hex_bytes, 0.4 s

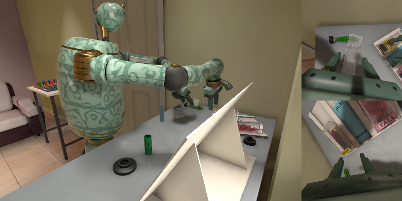R 319 297 819, 15 97 21, -68 26 -68, 51. L 201 303 907, 54 79 31, 49 0 -87, 65. Base. Camera 1178, -1 30 95, 100 4 0

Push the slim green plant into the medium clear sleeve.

8008008008008008008A474F8039457EF801819932800800800
